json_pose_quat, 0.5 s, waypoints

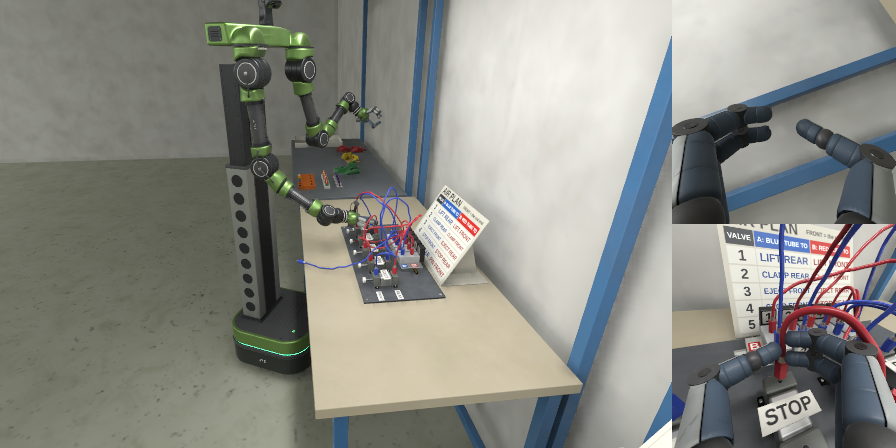R 585 -92 111, 98 9 -15, 12 -98 18, 2, tips 0 -11 130, 12 9 131, -12 7 131. L 407 609 462, 97 -18 -16, -7 41 -91, 23, tips 0 21 130, 12 -20 130, -12 -20 131. Base. Camera 956 -1629 804, -32 86 -40, 94 35 0
{"right": {"position": [0.585, -0.092, 0.111], "rotation": [0.029, 0.752, 0.103, 0.651], "gripper": 0.002, "thumb": [0.000, -0.011, 0.130], "index": [0.012, 0.009, 0.131], "middle": [-0.012, 0.007, 0.131]}, "left": {"position": [0.407, 0.609, 0.462], "rotation": [0.504, -0.359, 0.673, -0.406], "gripper": 0.023, "thumb": [0.000, 0.021, 0.130], "index": [0.012, -0.020, 0.130], "middle": [-0.012, -0.020, 0.131]}, "base": [0.000, 0.000, 0.000]}

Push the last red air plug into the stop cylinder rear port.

{"right": {"position": [0.585, -0.092, 0.101], "gripper": 0.001, "thumb": [0.000, -0.007, 0.127], "index": [0.012, 0.006, 0.129], "middle": [-0.012, 0.004, 0.129]}, "left": {"gripper": 0.024, "thumb": [0.000, 0.022, 0.129]}}
